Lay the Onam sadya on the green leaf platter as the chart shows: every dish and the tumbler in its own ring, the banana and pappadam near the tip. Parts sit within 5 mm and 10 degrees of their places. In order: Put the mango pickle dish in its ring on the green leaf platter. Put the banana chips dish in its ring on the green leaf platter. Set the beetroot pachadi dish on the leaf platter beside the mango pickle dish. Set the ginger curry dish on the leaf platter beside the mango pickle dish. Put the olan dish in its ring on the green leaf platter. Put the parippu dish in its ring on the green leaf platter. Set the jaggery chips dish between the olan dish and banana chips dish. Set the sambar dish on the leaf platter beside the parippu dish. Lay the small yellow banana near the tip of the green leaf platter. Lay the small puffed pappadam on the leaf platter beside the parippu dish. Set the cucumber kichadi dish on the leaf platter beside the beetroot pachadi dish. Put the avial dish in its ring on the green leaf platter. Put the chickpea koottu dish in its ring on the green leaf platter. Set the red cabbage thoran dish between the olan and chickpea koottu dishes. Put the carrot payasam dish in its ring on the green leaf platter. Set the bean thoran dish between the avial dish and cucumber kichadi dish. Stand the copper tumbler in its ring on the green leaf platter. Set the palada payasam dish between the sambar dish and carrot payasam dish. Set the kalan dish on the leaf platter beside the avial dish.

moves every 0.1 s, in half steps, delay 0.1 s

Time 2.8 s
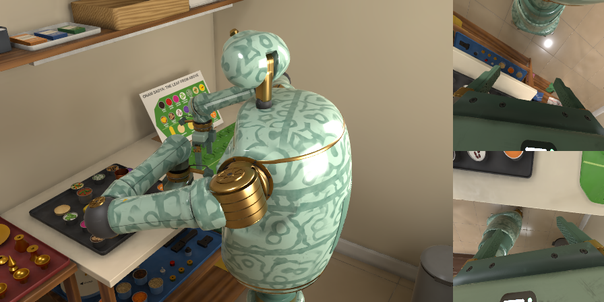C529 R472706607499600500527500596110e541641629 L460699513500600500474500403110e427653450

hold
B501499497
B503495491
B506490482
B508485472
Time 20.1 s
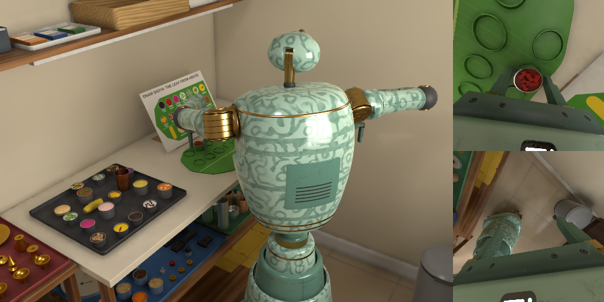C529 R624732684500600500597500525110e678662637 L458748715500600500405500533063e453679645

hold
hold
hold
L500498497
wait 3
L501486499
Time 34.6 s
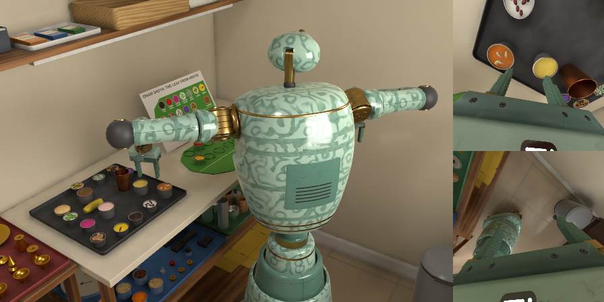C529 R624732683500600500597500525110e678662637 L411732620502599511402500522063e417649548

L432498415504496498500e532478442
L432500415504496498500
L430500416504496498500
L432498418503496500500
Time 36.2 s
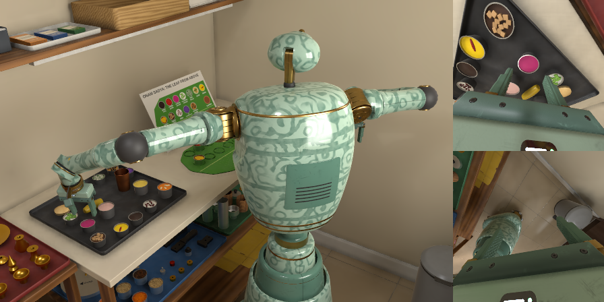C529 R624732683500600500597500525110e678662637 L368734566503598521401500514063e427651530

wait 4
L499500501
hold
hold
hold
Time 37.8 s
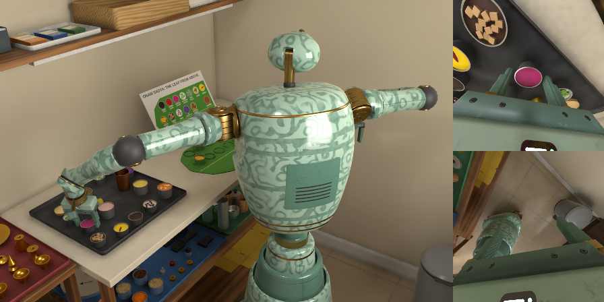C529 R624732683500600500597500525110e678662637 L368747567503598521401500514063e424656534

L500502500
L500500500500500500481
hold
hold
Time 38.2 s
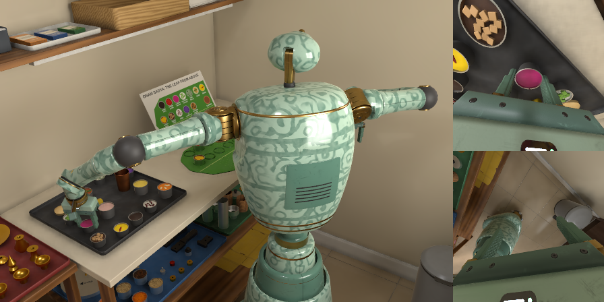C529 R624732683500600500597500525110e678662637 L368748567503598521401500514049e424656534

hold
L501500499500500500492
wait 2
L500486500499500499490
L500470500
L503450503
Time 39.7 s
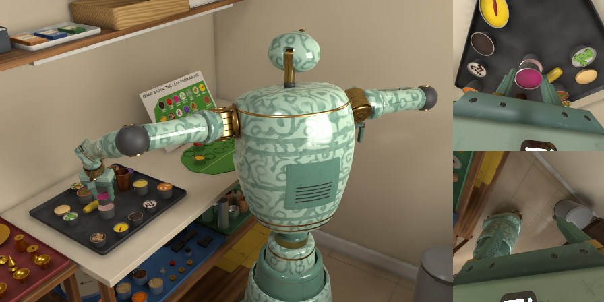C529 R624732683500600500597500525110e678662637 L385730588503598520401500514049e428644530

L567500587
L567500587
L564500587e476514532
L563498588
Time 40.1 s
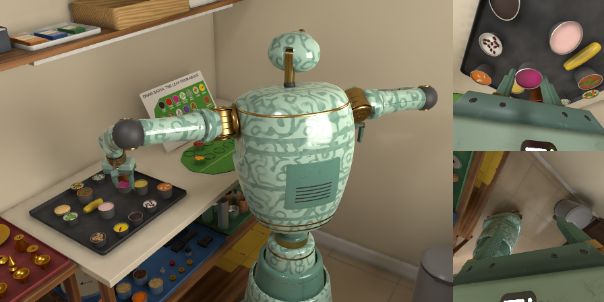C529 R624732683500600500597500525110e678662637 L399730608503598520401500514049e423644537

L561498587
L563500588
L560498588
L560498588
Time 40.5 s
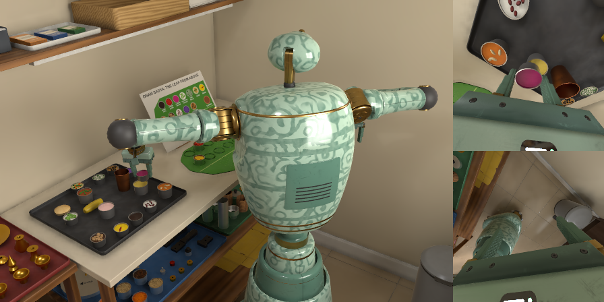C529 R624732683500600500597500525110e678662637 L413730627503598520401500514049e416649550

L559500590
L557500591501500501500
L556498590
L557498591
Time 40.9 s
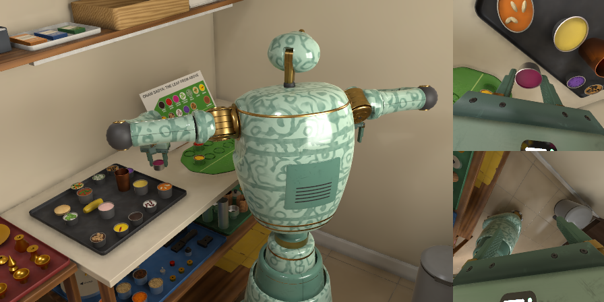C529 R624732683500600500597500525110e678662637 L426730648503598520401500514049e411660567

L556498593
L553498593
L553500593e512530601
L554500594
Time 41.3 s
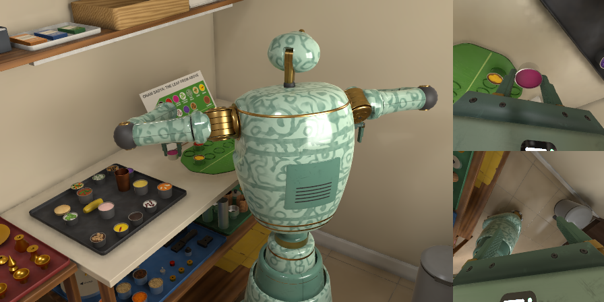C529 R624732683500600500597500525110e678662637 L439730671503598520401500514049e412669590

L553498596
L552498594
L550498596
L547500596501500501500
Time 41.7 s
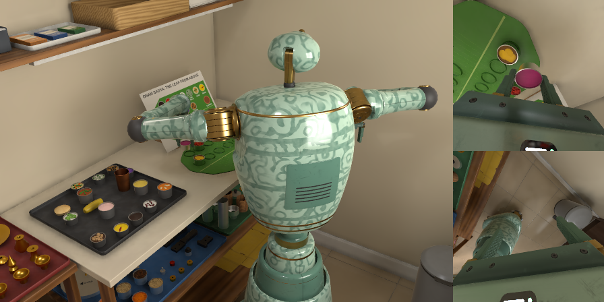C529 R624732683500600500597500525110e678662637 L451730693503598520401501514049e420674612

L546500595
L546498597
L545498596
L542498590
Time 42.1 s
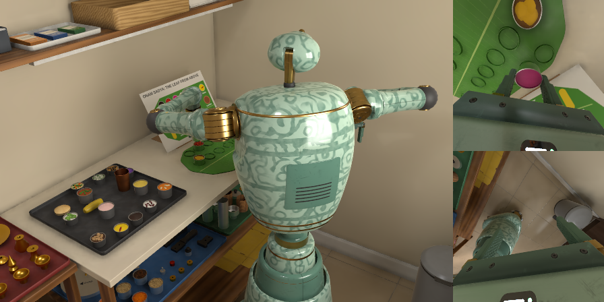C529 R624732684500600500597500525110e678662637 L460730711503598519401501514049e435675632

L537500581
L531506567
L522512553
L511518532
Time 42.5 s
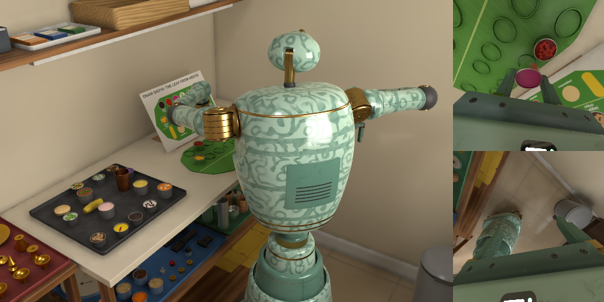C529 R624732684500600500597500525110e678662637 L467731727503598520401501514049e451675645

L505518515
L499512504
hold
hold
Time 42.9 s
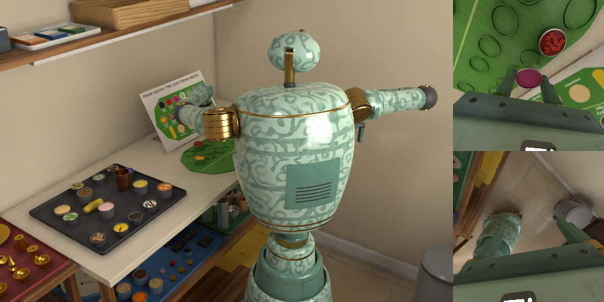C529 R624732683500600500597500525110e678662637 L468734729503598521401500514049e454676646

hold
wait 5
L501510499
L503526500
L503542500
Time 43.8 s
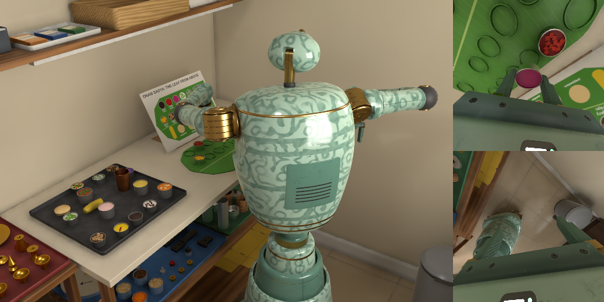C529 R624732683500600500597500525110e678662637 L468737729503598520401500514049e455677646

L501550499
L501542499
L501528499
L501514499
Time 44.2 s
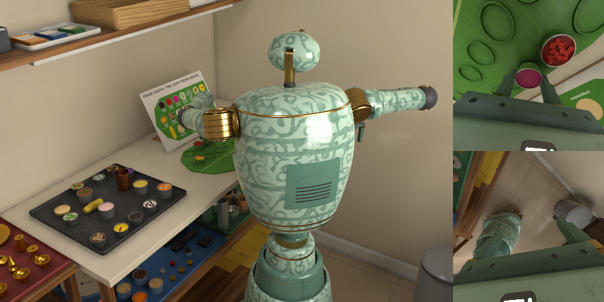C529 R624732684500600500597500525110e678662637 L468746729503598520401500514049e458681646

L500506500500500500514
hold
hold
hold
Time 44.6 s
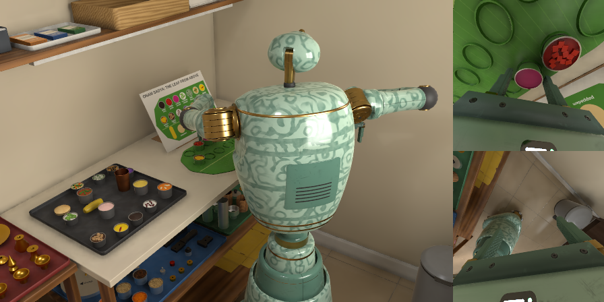C529 R624732683500600500597500525110e678662637 L468747729503598520401500514063e459682647

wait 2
L499484499
L500468497
L495452490
L491442481499498501500e457472487
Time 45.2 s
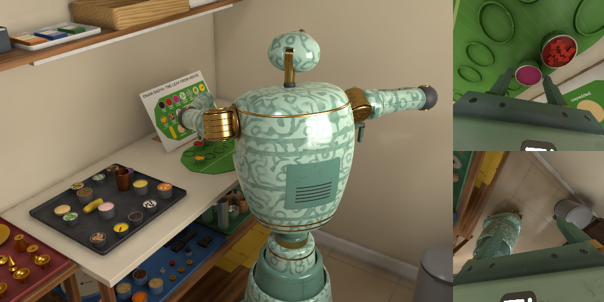C529 R624732684500600500597500525110e678662637 L468743728503598520401500514063e455680646

L483446462499494501500
L478460441497492500500
L469480419496490499500
L461494404494488500500
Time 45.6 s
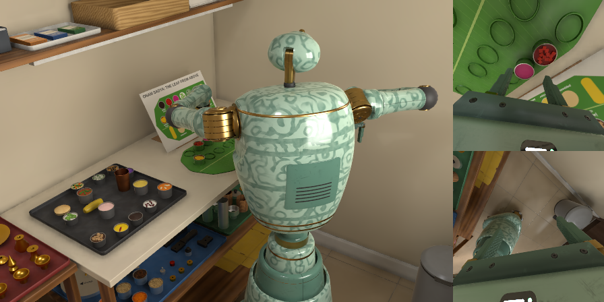C529 R624732684500600500597500525110e678662637 L463732716501598520400499508063e440676637

L459500394493488499500
L459500391493486499500
L459502394494486500500
L459502394493486499500
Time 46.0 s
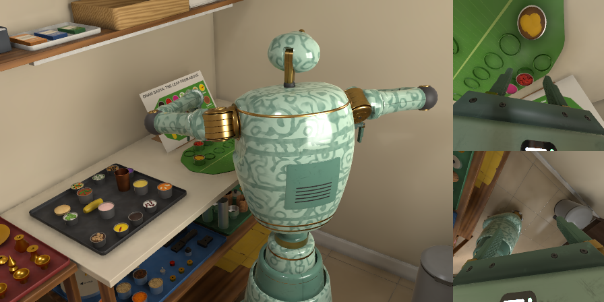C529 R624732683500600500597500525110e678662637 L454732693499599517400499498063e424675619

L458502393493486499500
L458500393494488497500
L459500394494488497500
L459502394493486499500
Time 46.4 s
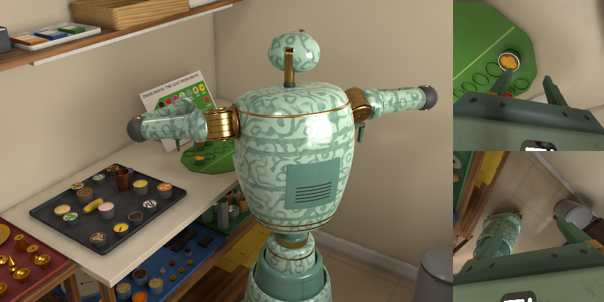C529 R624732683500600500597500525110e678662637 L445732670498599514401500488063e414671598

L458502393493486499500
L458502393493486499500
L459500394494486497500
L461500392494486497500
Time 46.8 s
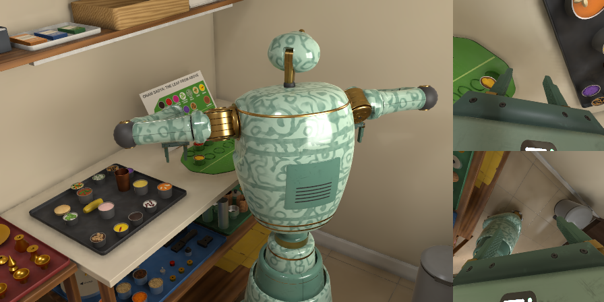C529 R624732683500600500597500525110e678662637 L437732650497599510402500479063e410664576

L461500392493486499500
L461500395496486499500
L461500395496486499500
L459500394494486497500e533452408
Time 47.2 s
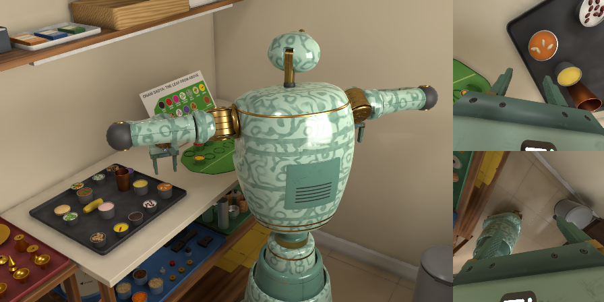C529 R624732683500600500597500525110e678662637 L428732627497600508405500469063e414653554

L459500394494486497500e541458415
L459500394496486499500e548458416
L459500394496486499500e552460423
L459500397494486497500e551464433
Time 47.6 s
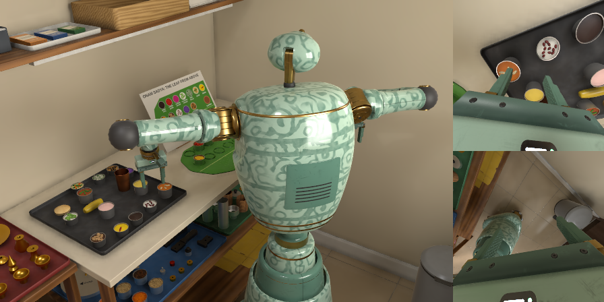C529 R624732683500600500597500525110e678662637 L419732603498600504409500459063e424643535

L462500402494488497500e549470444
L466500411496488499500e545478454
L472500425496490499500e537484466
L477502440496492499500e527490474
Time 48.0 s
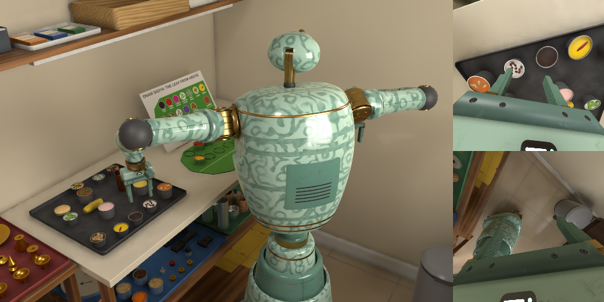C529 R624732683500600500597500525110e678662637 L411733583500600501413500450063e434638525

L483508460
L491512475
L497508489500498500500
hold
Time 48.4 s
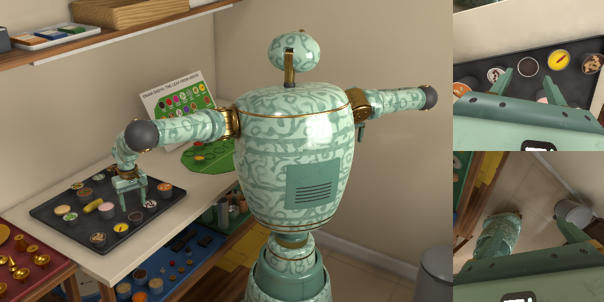C529 R624732683500600500597500525110e678662637 L408735575500600500415500448063e436638523

hold
hold
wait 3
L499500501
hold
